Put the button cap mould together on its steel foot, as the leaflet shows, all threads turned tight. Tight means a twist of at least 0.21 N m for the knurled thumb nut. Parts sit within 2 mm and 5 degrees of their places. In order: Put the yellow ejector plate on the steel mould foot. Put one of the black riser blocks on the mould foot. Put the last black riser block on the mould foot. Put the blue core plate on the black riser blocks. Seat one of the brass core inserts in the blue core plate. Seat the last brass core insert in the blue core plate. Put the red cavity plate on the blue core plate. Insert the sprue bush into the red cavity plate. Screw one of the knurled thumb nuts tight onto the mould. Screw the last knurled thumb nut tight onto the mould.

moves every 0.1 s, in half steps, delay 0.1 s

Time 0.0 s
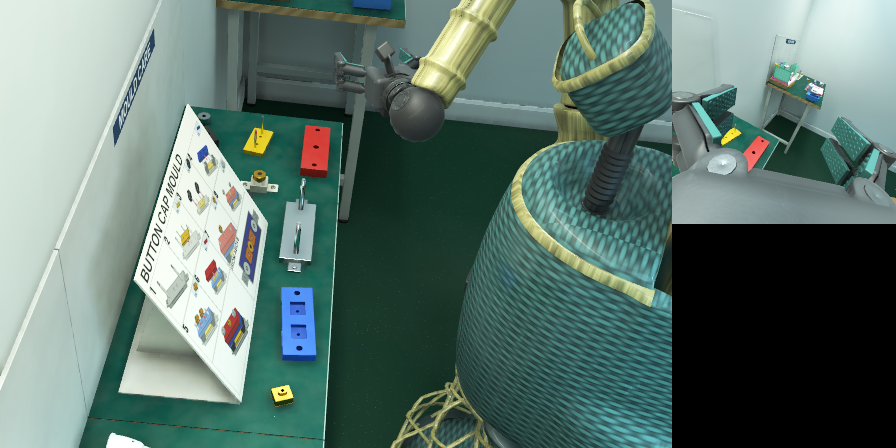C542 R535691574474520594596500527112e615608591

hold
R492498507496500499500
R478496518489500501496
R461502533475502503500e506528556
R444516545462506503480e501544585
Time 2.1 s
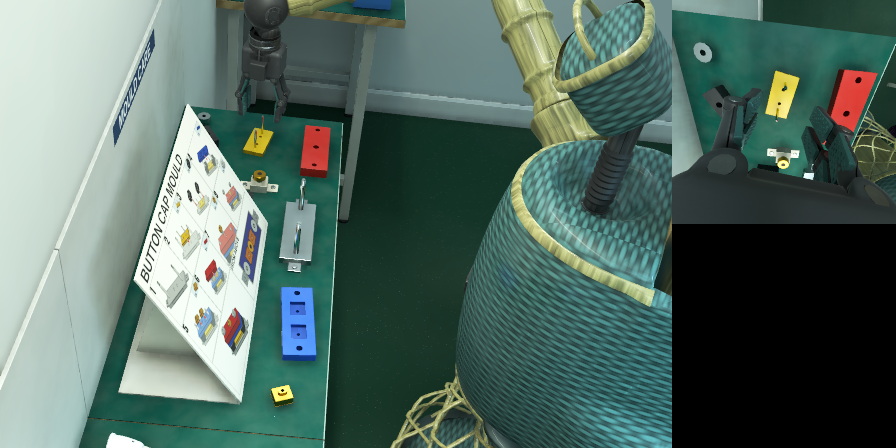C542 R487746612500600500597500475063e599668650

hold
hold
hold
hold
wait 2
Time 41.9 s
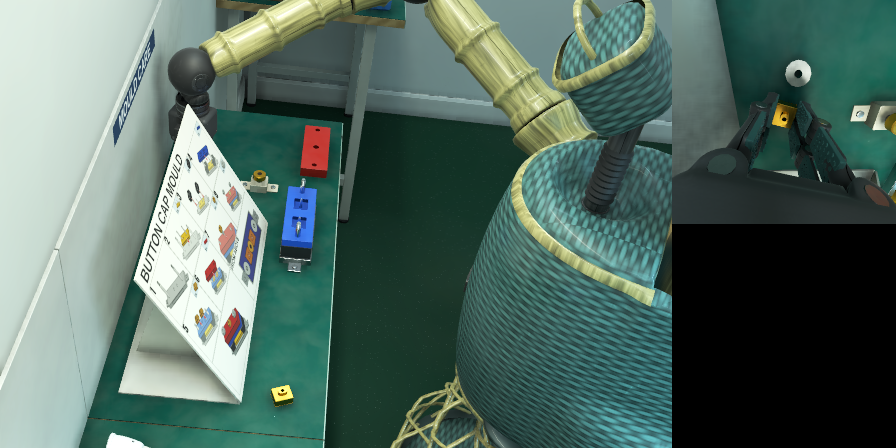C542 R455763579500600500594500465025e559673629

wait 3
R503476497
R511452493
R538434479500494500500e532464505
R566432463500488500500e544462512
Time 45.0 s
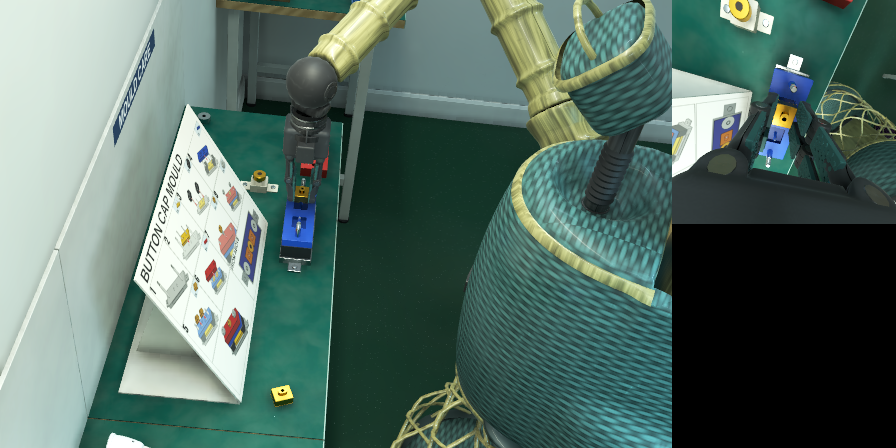C542 R509745549500600501600500495025e585654635

R501508498
R501508498
R500508497
R500510497
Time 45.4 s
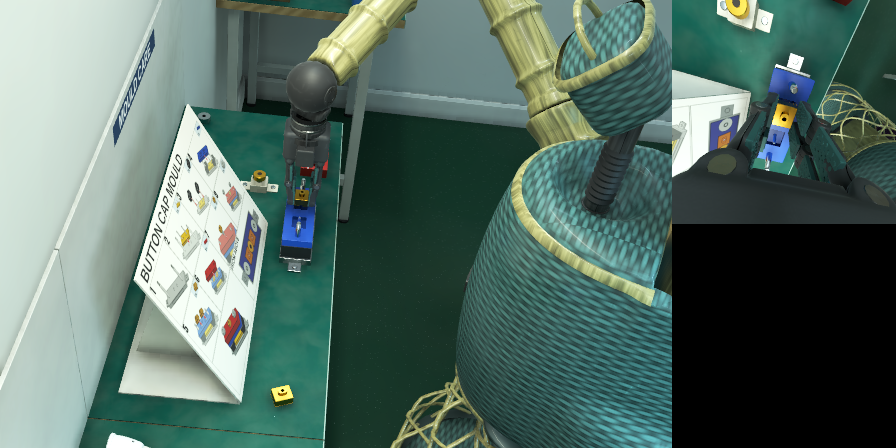C542 R509747549500600501600500495025e584655635

R500510497
R500506500
R500502500
R500502500
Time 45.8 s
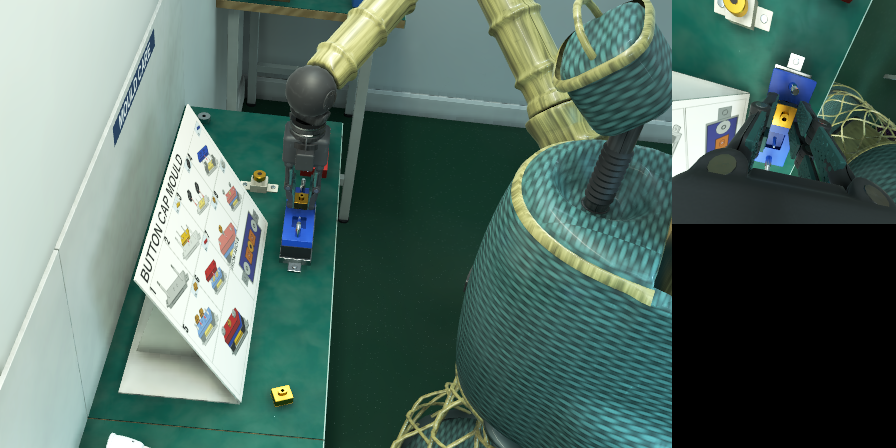C542 R509749549500600501600500495025e583655635

R499502502
R500500503
R500500503
hold
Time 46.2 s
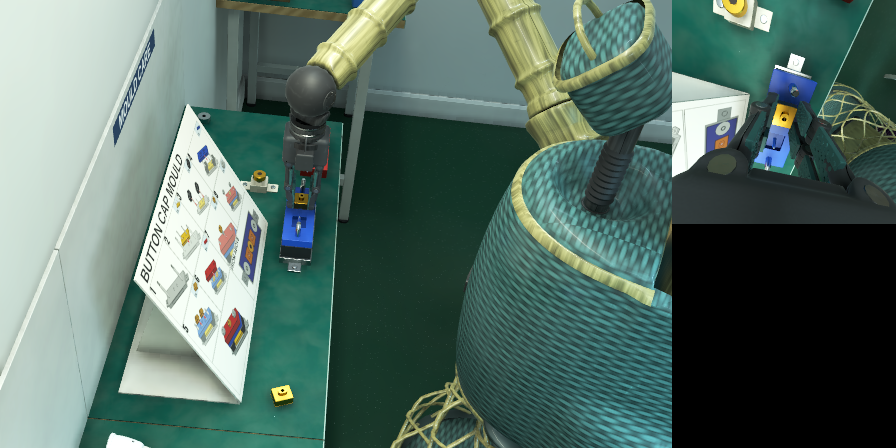C542 R509749549500600500600500495025e584655635

R500504500
R501508498
R500508497
R500506497
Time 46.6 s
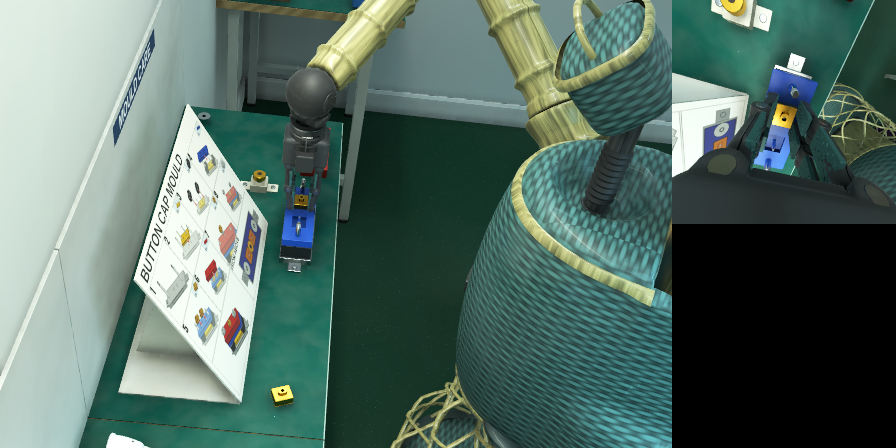C542 R509751549500600501600500495025e583656635

hold
hold
R500500500500500500512
R500498500
R500496500
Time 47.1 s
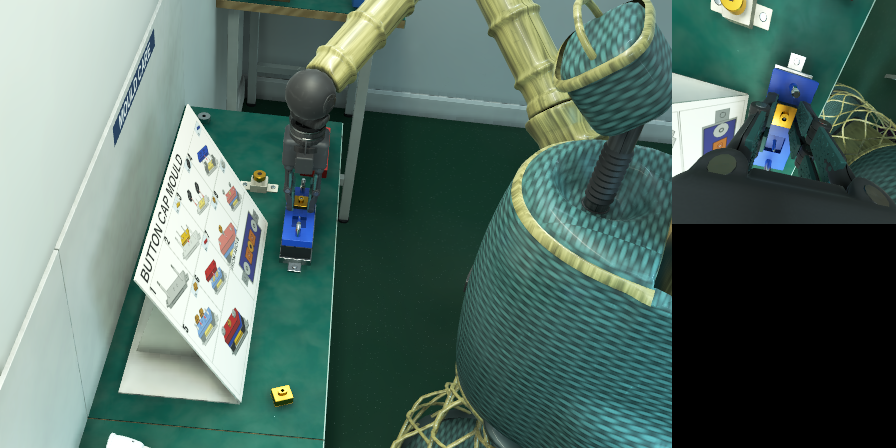C542 R509751549500600501600500495032e583656635

R500492497e500504503
R500484487
R498478473
R498476439
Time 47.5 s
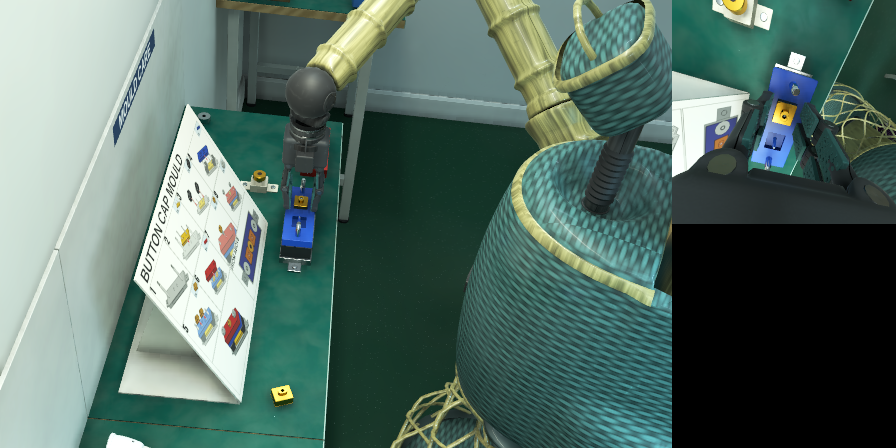C542 R509749548500600500600500495038e583656635

R497482408500500500503e448472440
R495490388e435474427
R496494384e431476419
R497498382500496500500e431478416
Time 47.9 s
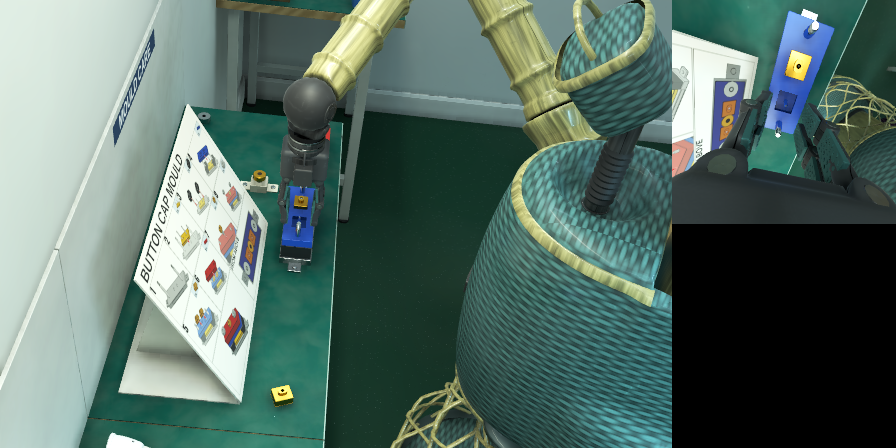C542 R508745530500600501600500495041e573650624

R496498381500490500504e432484415
R494502383498484499500e434492416
R496504384497478500500e437500416
R496504384497472500500e437506416
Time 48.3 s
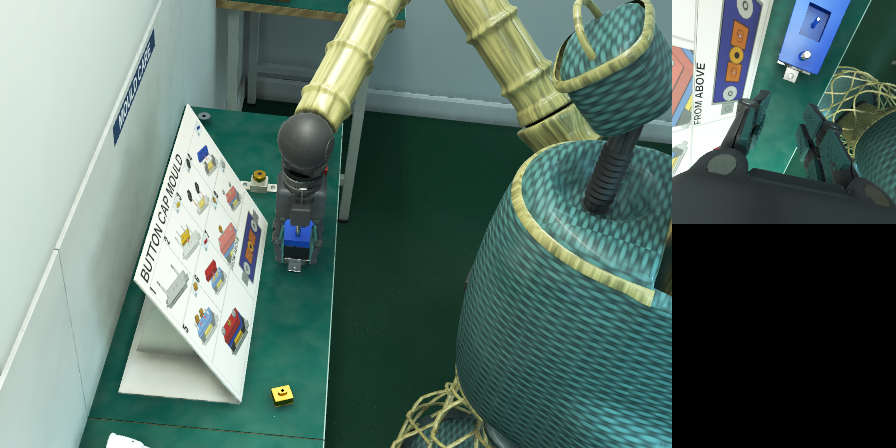C542 R507745505501600501600499501045e559646605

R496506381497468500500e436512413
R496508381497466500500e438518411
R494510383499466502500e442522410
R496512384499466502500e446526408
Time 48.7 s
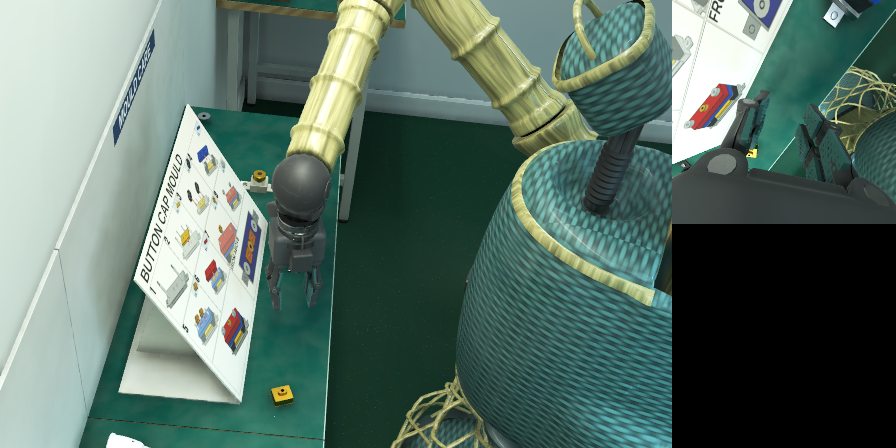C542 R506746480501600500597499523045e545648586

R496516387497468500500e449528407
R496518397497472500500e455528415
R496522415499476502500e464526427
R498524442499486502500
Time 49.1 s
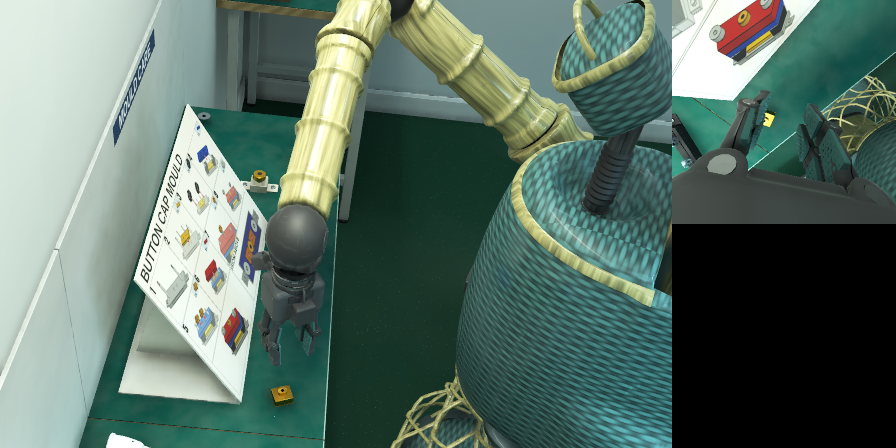C542 R505750456501600500589499545045e534653566

R498522468
R499512489497498500500
R500502497
R500500500500500500500
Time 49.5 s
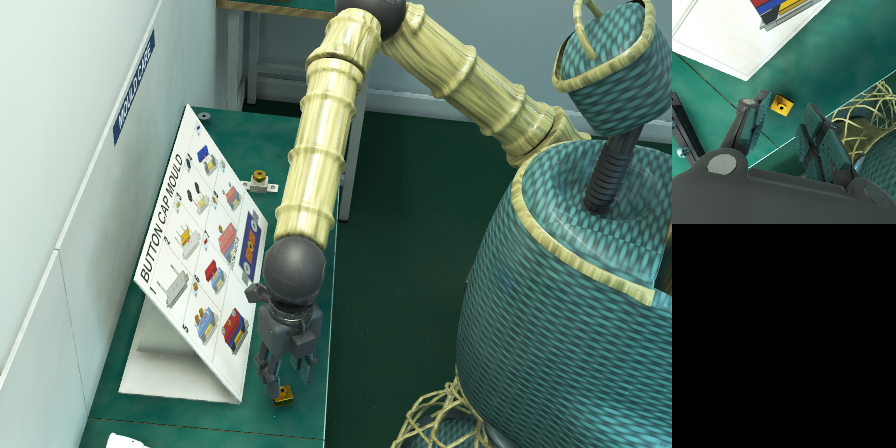C542 R505754447500600500586500551045e530656558

R500500500
hold
hold
hold
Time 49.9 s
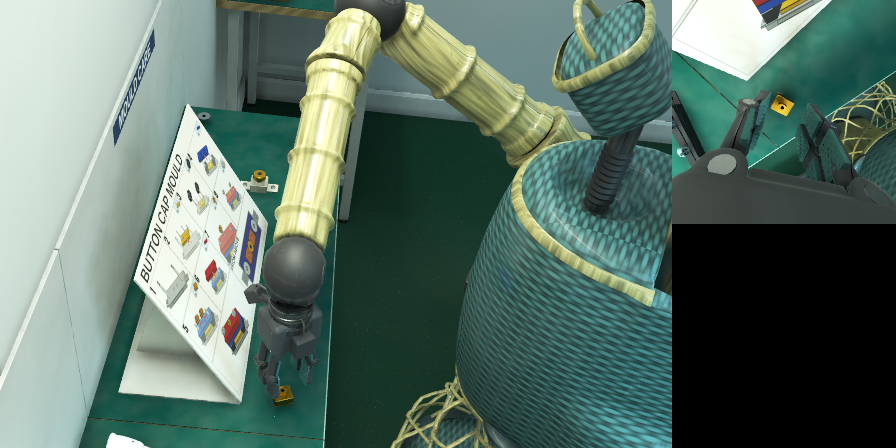C542 R505754447500600500586500551045e530656558

hold
R500502500500486500500
R500504500500468500500
R498506499500452500500e484532513
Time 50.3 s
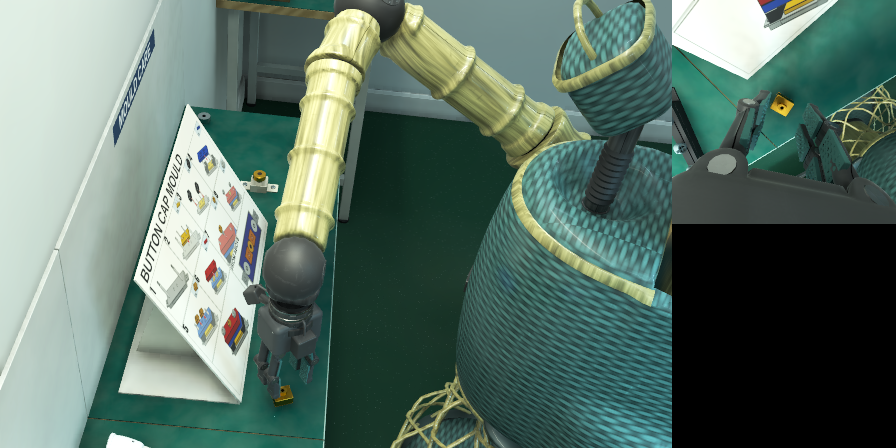C542 R505754447500600500582500557045e530657558

R498506499500440500500
R500506500500428500500
R500504497499422502500e477544515
R501508498500420500500
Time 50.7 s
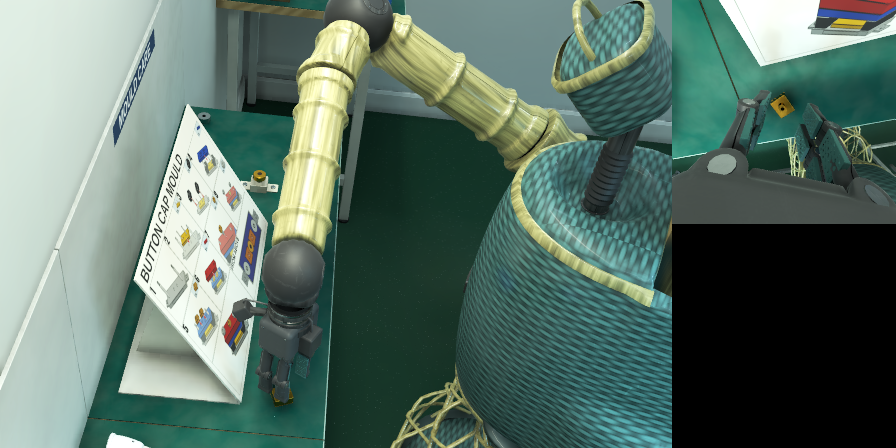C542 R504755447500600500547500588045e526664560

R498508499500418500500e479548514
R498508499500422500500e481544511
R500510500500430500500e484540510
R500518500500446500500
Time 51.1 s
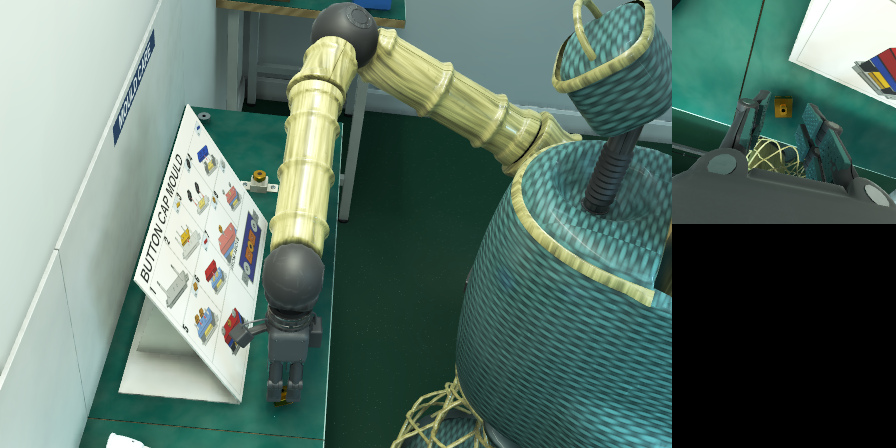C542 R504757447500600500490500600045e522674563

R501524498500464500500
R501526498500484500500
R500522500500496500500
R500512500
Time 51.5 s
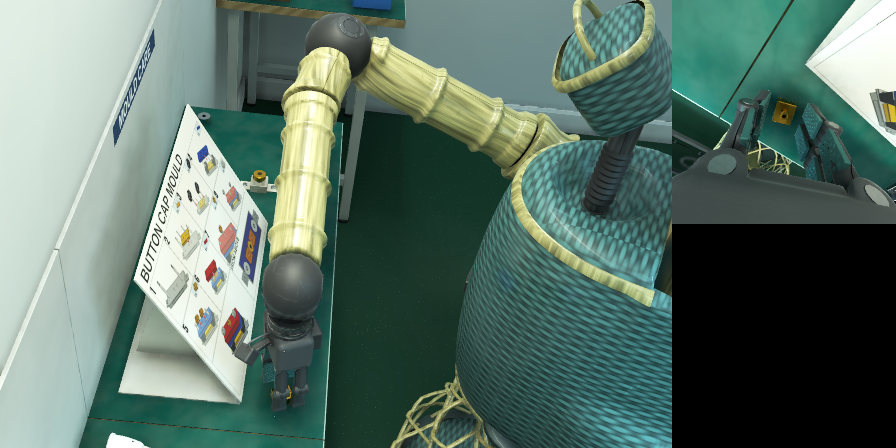C542 R504762447500600500468500595045e520679563

R500504500500500500471
hold
hold
hold
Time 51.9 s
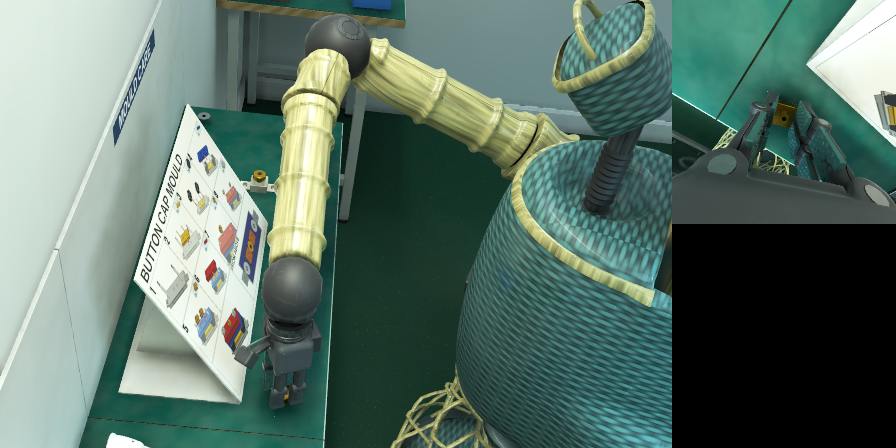C542 R504763447500600500468500595025e519680563

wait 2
R502478504
R507456513500504500500e511482519
R520440536500518500500e522468543
R528440561500536500500e534454563
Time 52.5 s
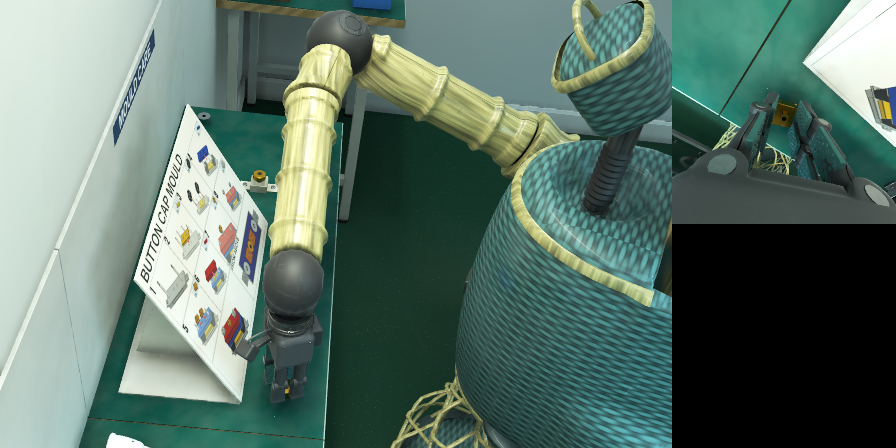C542 R505759448500600500469500595025e520678565

R529444582500552500500e549444580
R530452596501564498500e557444589
R526460605501572498500e566446594
R520464609501576498500e571446593
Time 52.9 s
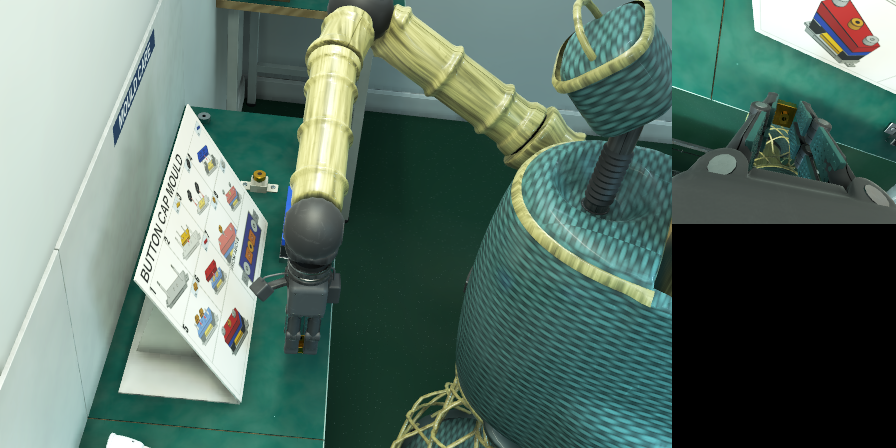C542 R511747464499600500504500600025e530667581

R516470611501580498500e578450591
R512474612501582498500e584452588
R507480613501582498500e586460585
R503482615501582498500e587464580
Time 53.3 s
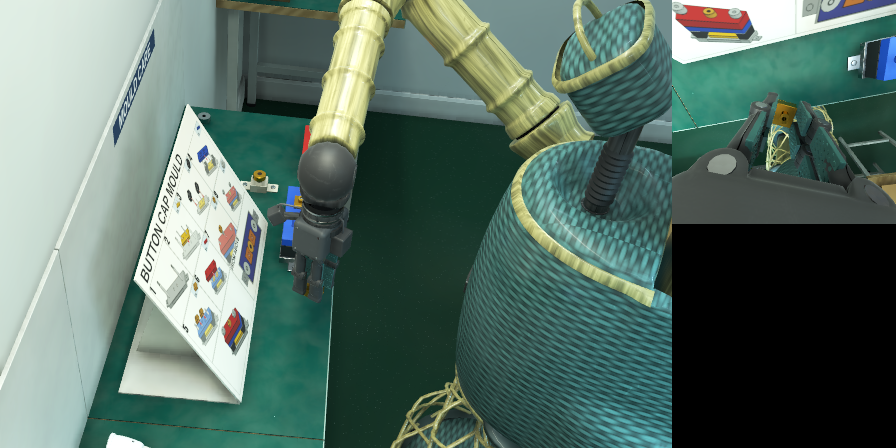C542 R515741487500600499558501581025e547656601

R497486616501582498500e586470575
R493490615501578498500e584476568
R487496612503572500500e579486561
R479502609503566500500e570494554
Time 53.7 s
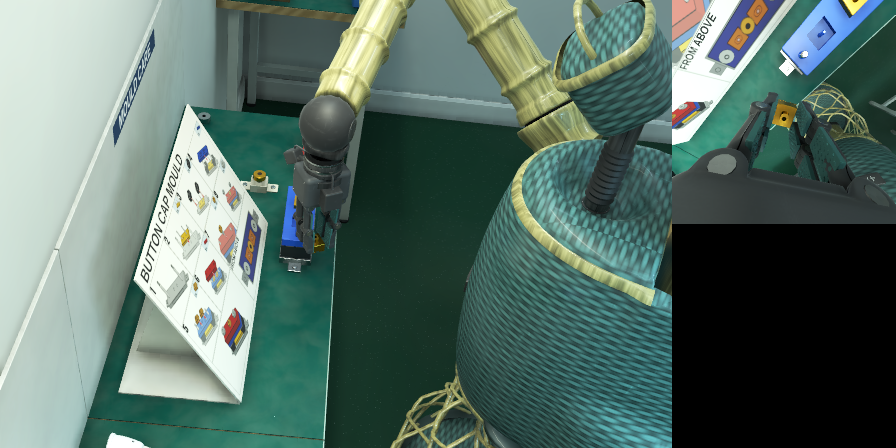C542 R514738512500600499594500535025e565650618

R475510595503552500500e552504544
R471518577503534500500
R477526548502518501500
R486526524500506500500
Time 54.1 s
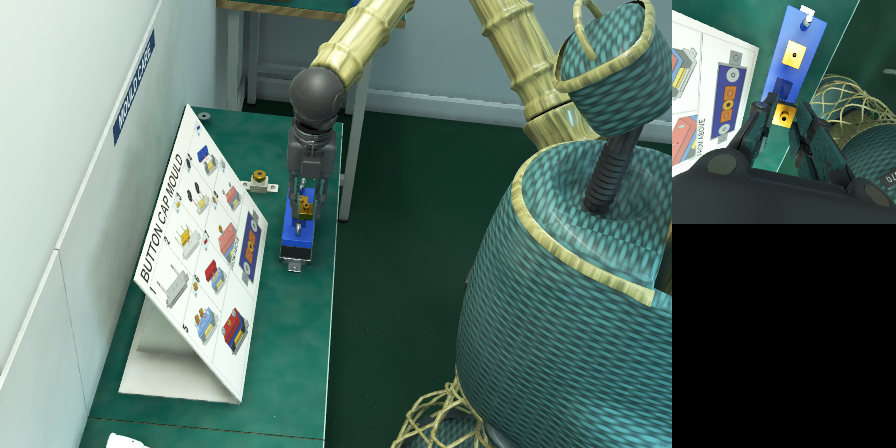C542 R510740532500600500600500497025e577651627

R495518509
hold
hold
hold
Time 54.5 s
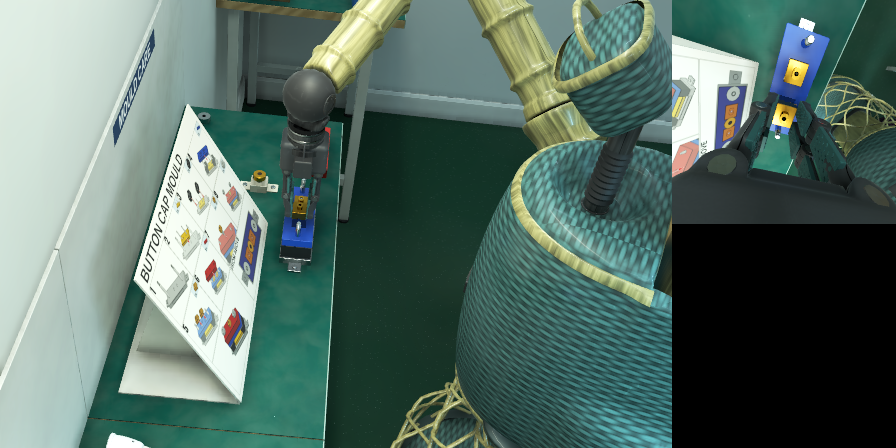C542 R508743536500600499600500495025e577653629

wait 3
R500500497
R500506497502500501500
R501508498
R501510498
R500510500
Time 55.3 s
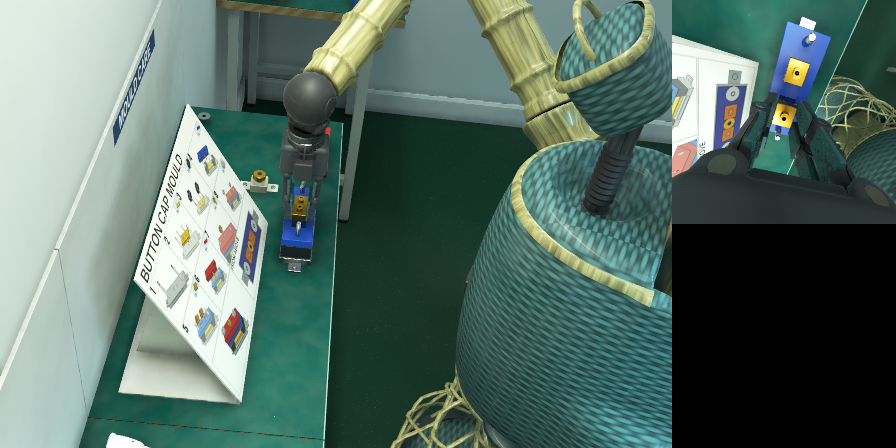C542 R508745536500600500600500495025e576653628

R500510500
R500508497
R500508497
R500508497
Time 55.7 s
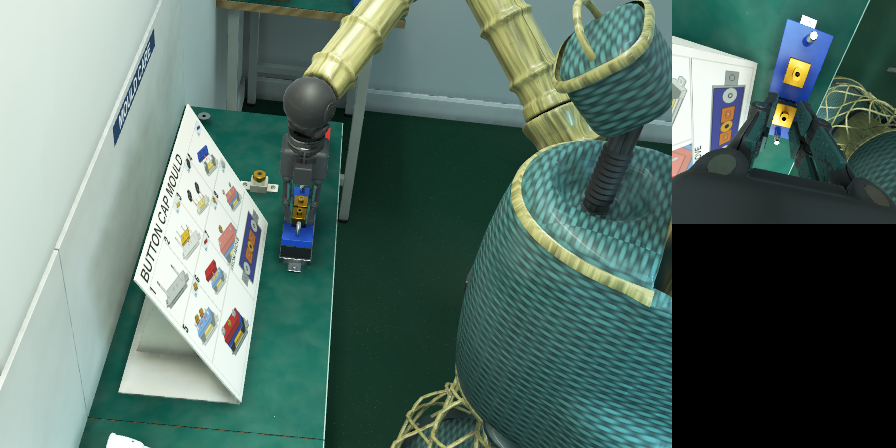C542 R508747536500600500600500495025e576653628

R500510497e493508502
R500508497e493510505
R500504500e497506503
hold
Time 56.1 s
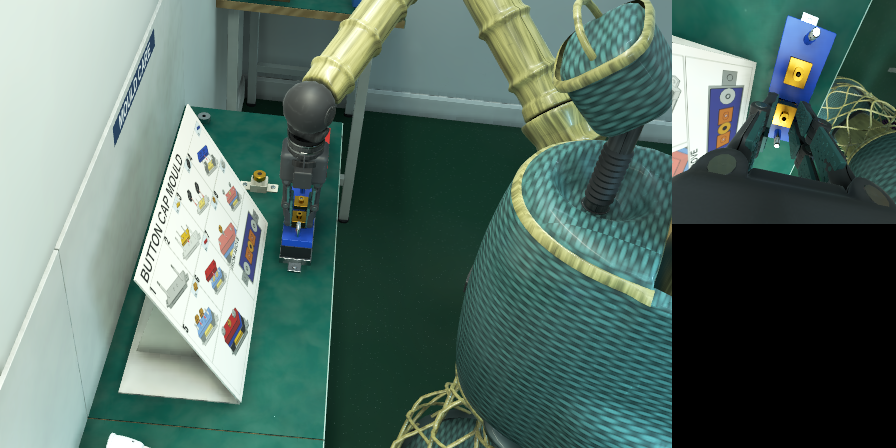C542 R508749535500600501600500495025e574654629

R500504503
hold
R500506503
hold
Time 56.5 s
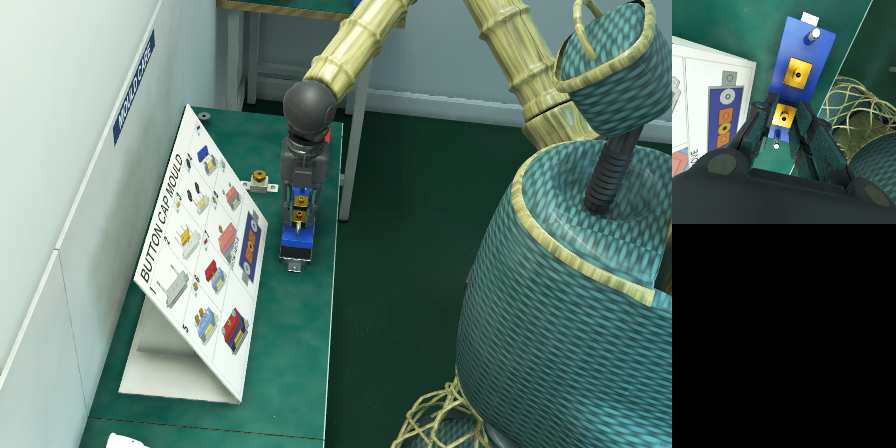C542 R508749536500600500600500495025e575655629

R500506500
R500506497
R500508497
hold
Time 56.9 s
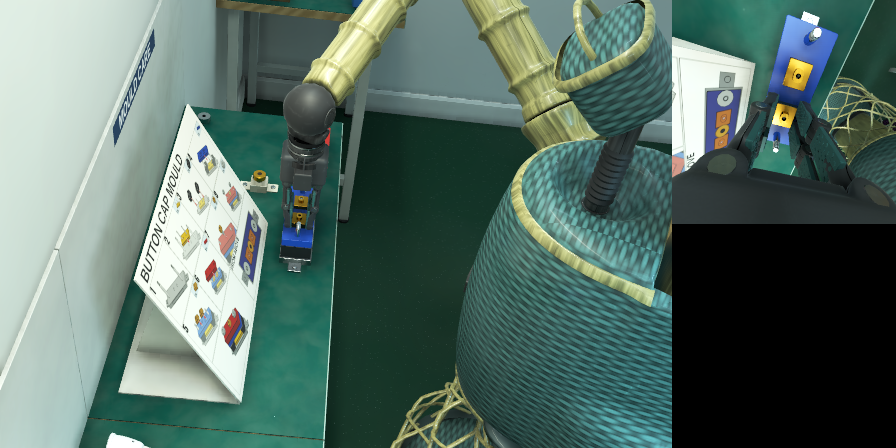C542 R508750536500600500600500495025e574655629

hold
R500502500500500500512
R500500500
R500496500
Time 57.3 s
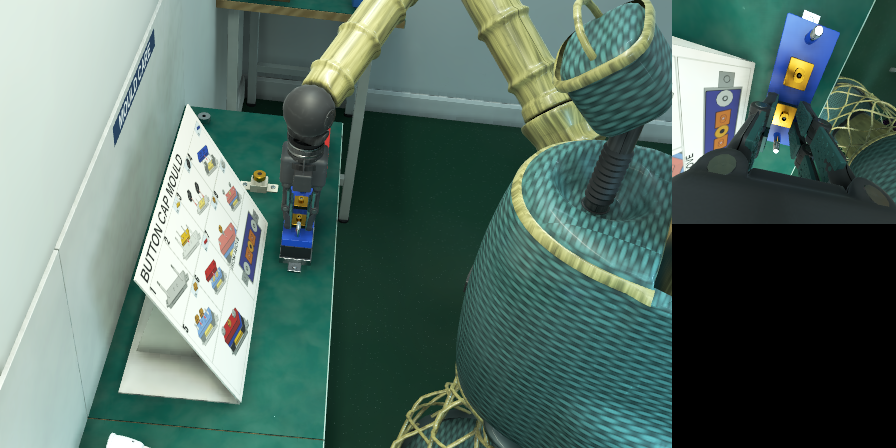C542 R508751536500600500600500495030e574655629

R500492500
R501484508
R502476522500500500503
R506476553e544508535
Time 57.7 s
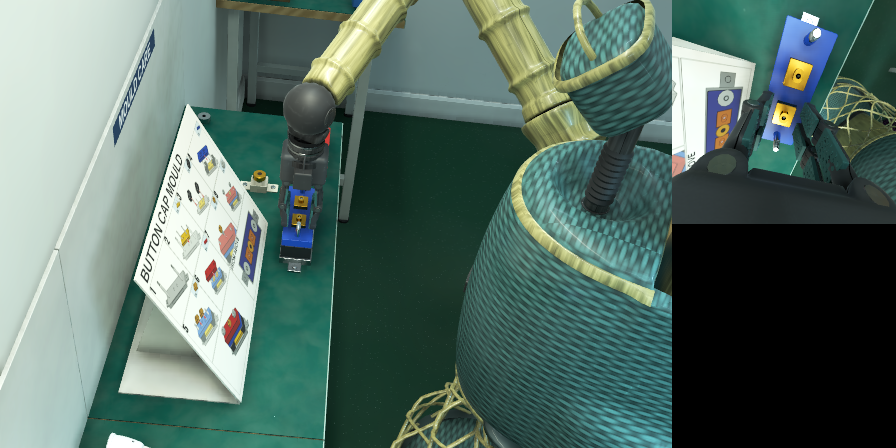C542 R508749536500600500600500495038e575655629

R510484583500500500516e561520554
R511492604e572528563
R512496610500500500520e578532563
R512500610e577534557
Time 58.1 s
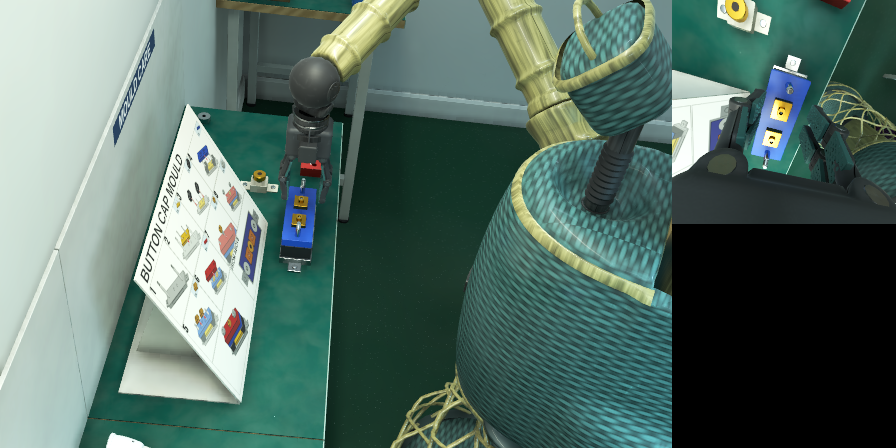C542 R510745553500600500600500495057e588658640

R514504611501500498508e577534551
R514508611e574538549
R512510610e572540545
R512516610e570540541
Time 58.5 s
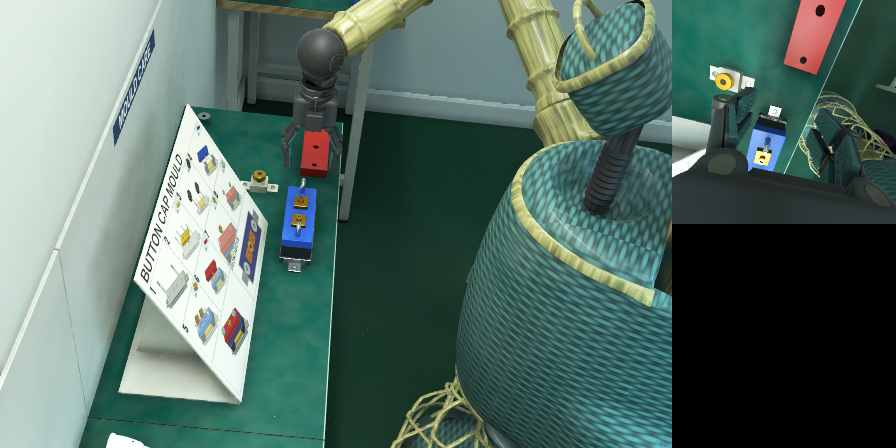C542 R513746576500600500600500495076e605666651

R512520607e566540535
R512524594e556538529
R509528579e545532524
R506528551e524524514
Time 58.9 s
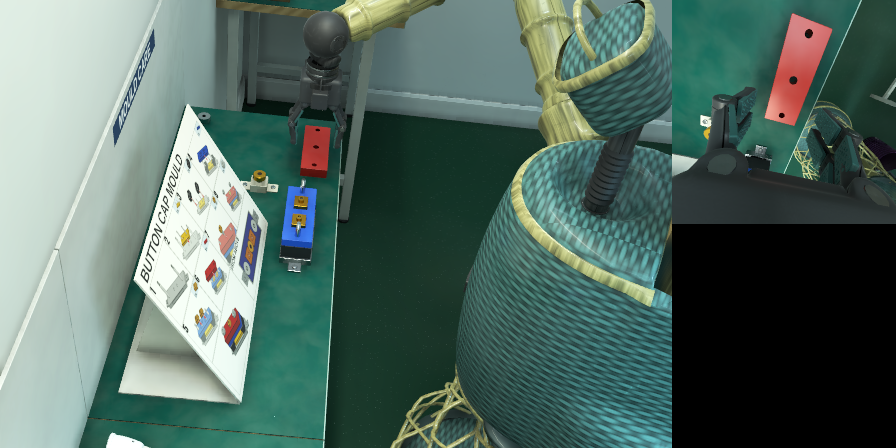C542 R516750599500600499600500495076e619675659

R503522525
R501514508
hold
R498500499
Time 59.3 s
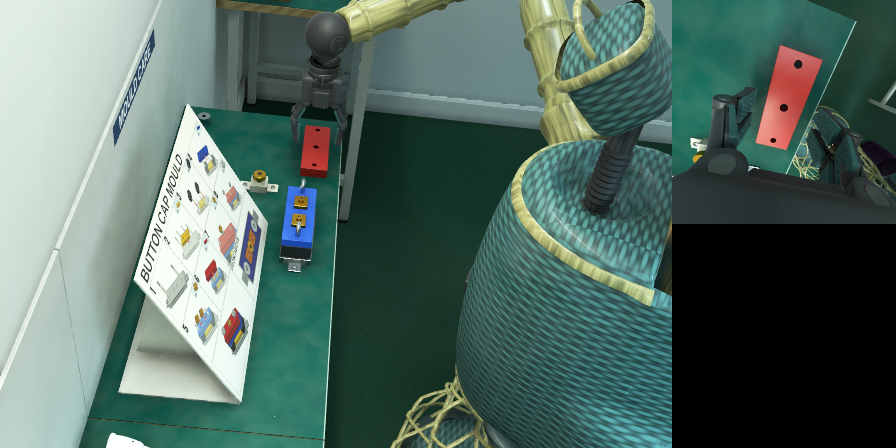C542 R517755607500600500600500495076e622679661

hold
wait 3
R500498497
hold
hold
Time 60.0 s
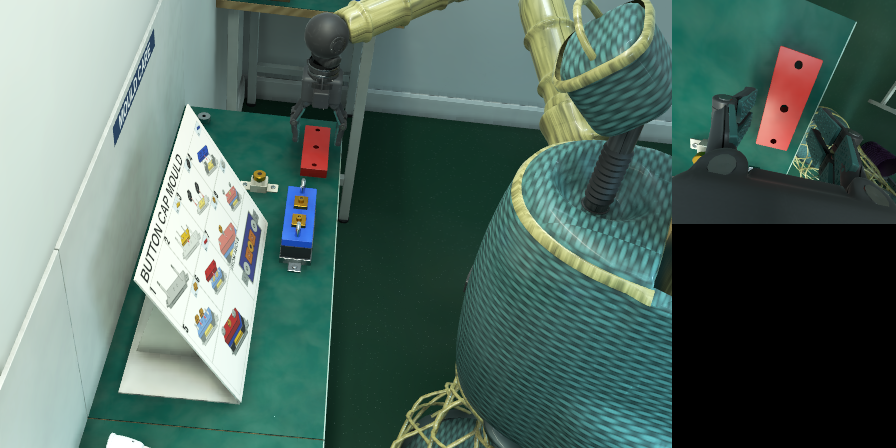C542 R517755607500600500600500495076e622679661

hold
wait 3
R500514500499502502500
R502530501
R502536501
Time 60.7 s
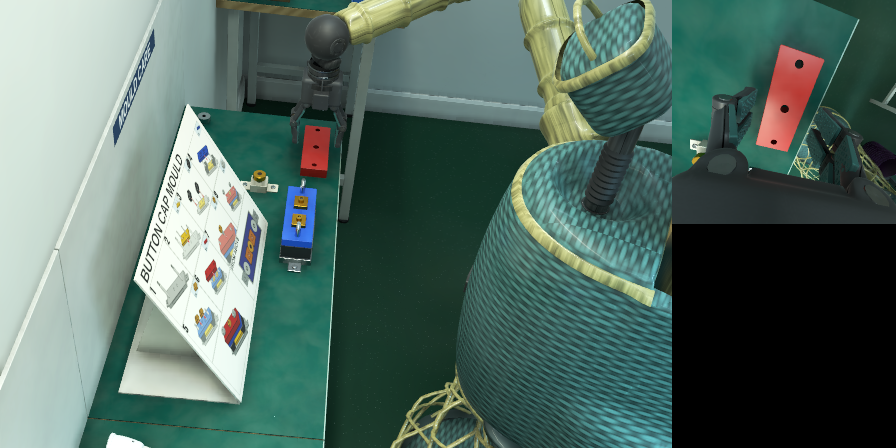C542 R517757607500600500600500494076e622679661

R500534500
R500528497
R501520498
R501510498
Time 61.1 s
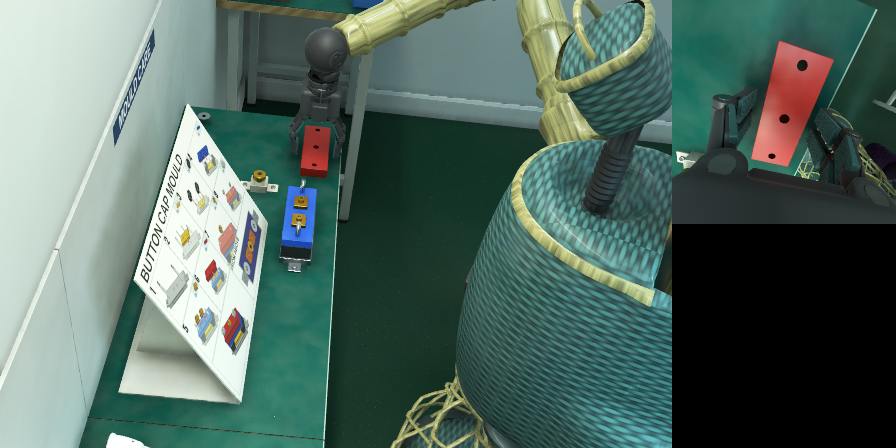C542 R517764607500600500600500494076e621681662

hold
R498500499
R500500500500500500470
R500500500
hold
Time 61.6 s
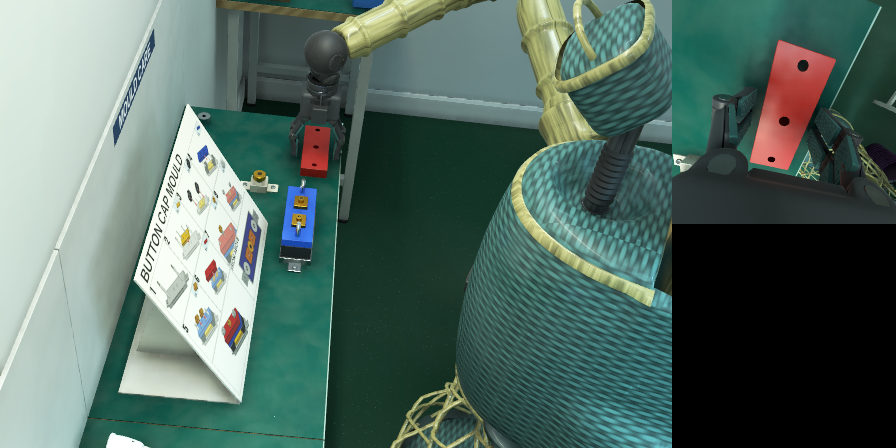C542 R517765607500600500600500494075e621682662

hold
hold
hold
R501476496e503500500
R504452488
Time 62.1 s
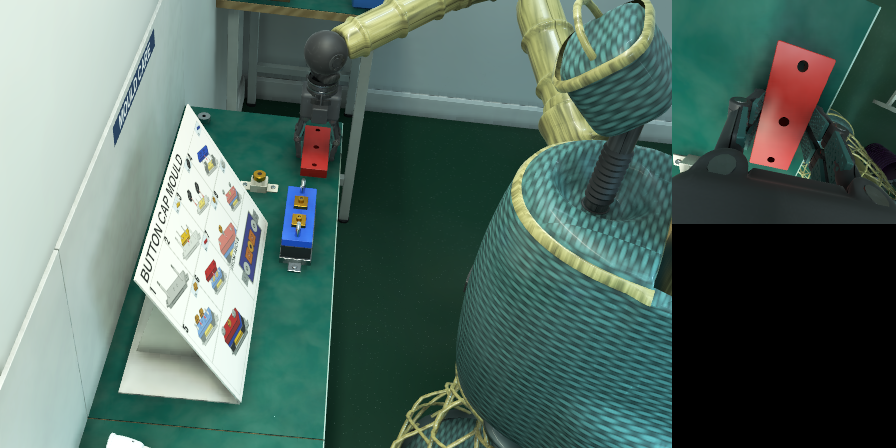C542 R517765607500600500600500494056e621682662

R511430468
R515416443
R514418422e486454479
R511430409e472454475
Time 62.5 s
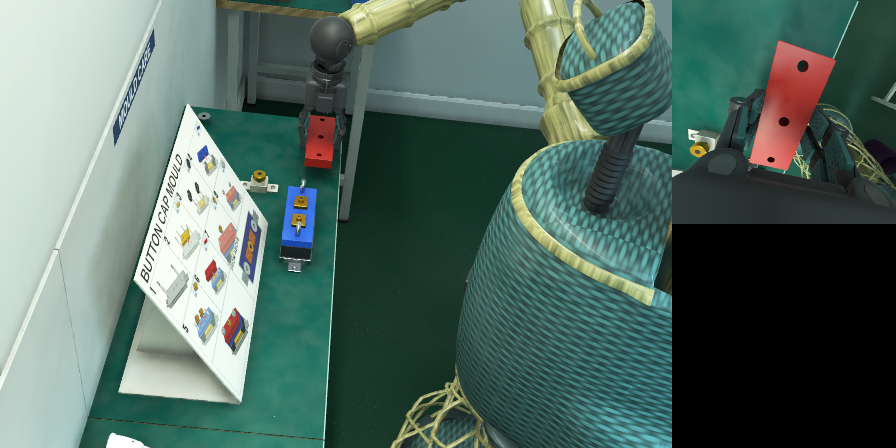C542 R519752600499600500600501494056e622676660

R505444398e457450468
R497454392e444446461
R488468388e430448454
R478478387e420450449
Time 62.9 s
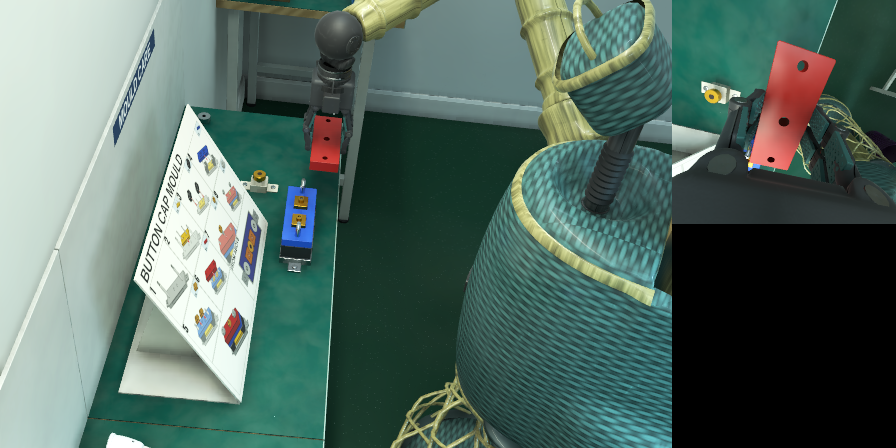C542 R520740579500600500600500494056e613666653

R469488388e413456443
R465492390e411460439
R463498399e415468440
R465504413e424476444
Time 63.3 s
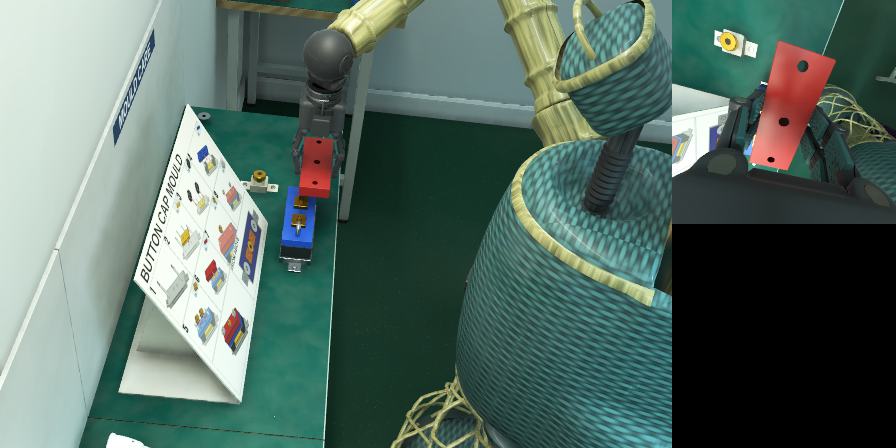C542 R514737556500600500600500494056e595656641

R474512443
R485516470
R493512489
hold
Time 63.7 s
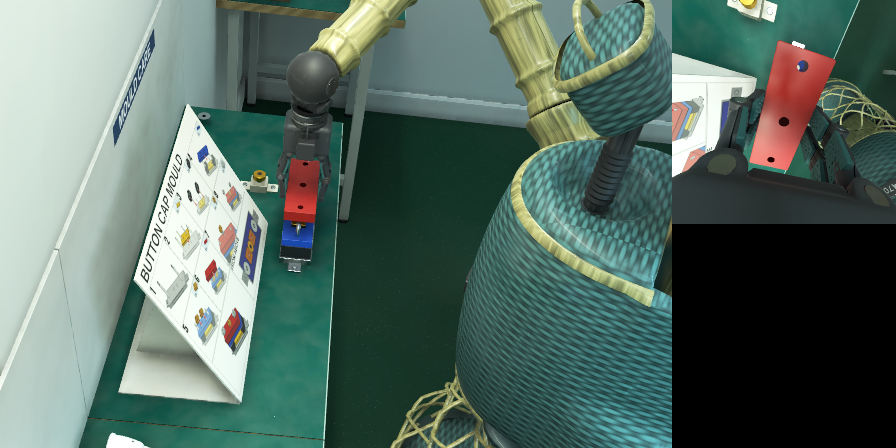C542 R508740543500600500600500494056e583652633

hold
R501496498
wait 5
R500500500
R500504500500498500500
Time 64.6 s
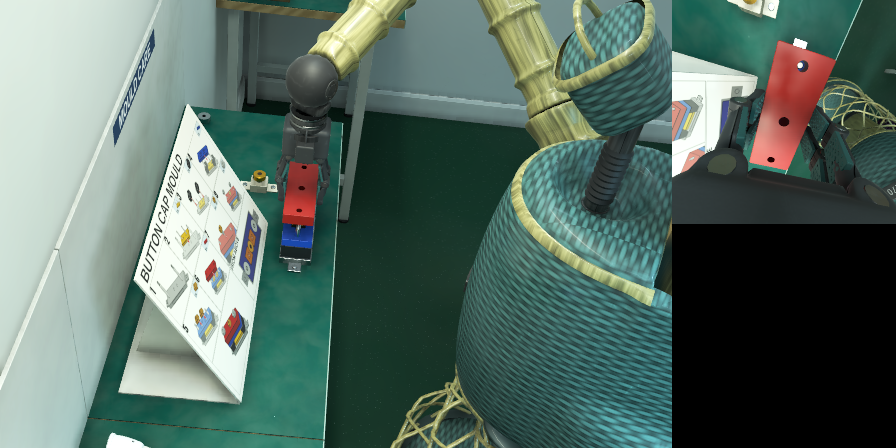C542 R508740542500600500600500494056e582653633

R501506498
R501508498
R501508498
R500508500
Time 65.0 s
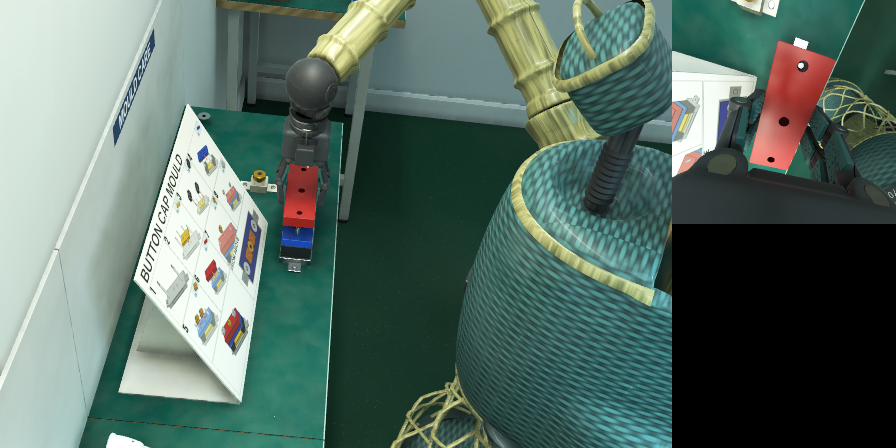C542 R508742542500600499600500495056e582653633

R500508500
R500508500
R500508500
R500508500
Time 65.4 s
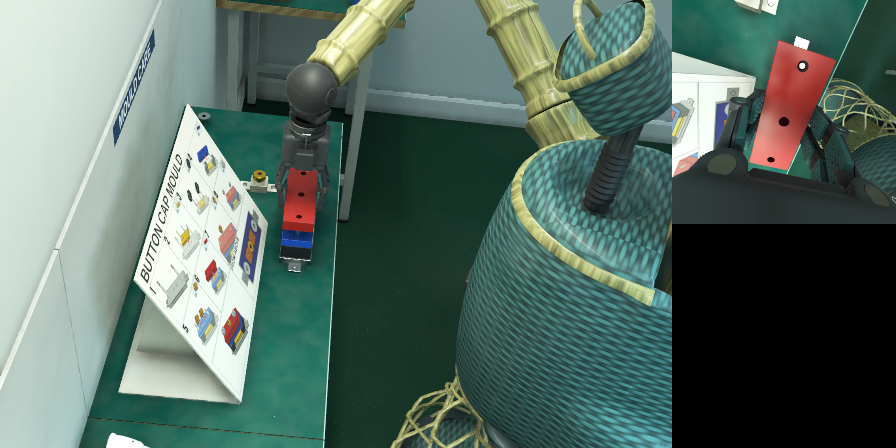C542 R508744542500600499600500495056e581654633

R501508498
R501508498e494508501
R500508500e494510501
R500508500e497506500
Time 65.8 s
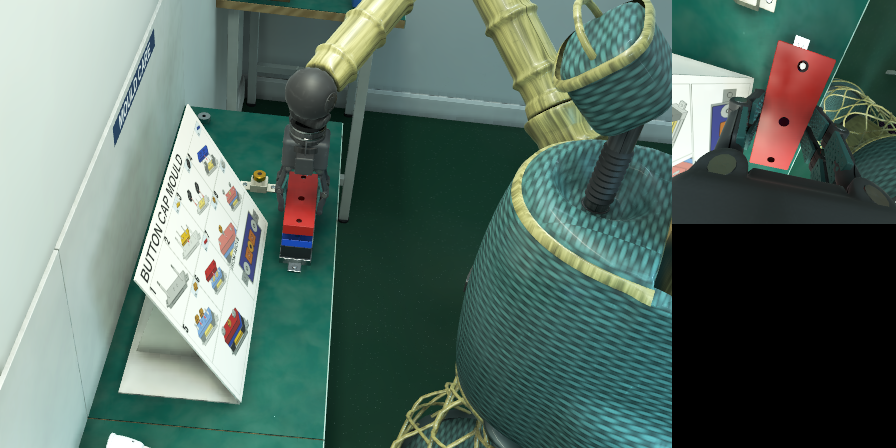C542 R508747542500600500600500495056e580655633

R500506500e496504499
R498506499e496504499
R498508499e494504498
R500508500e496504499
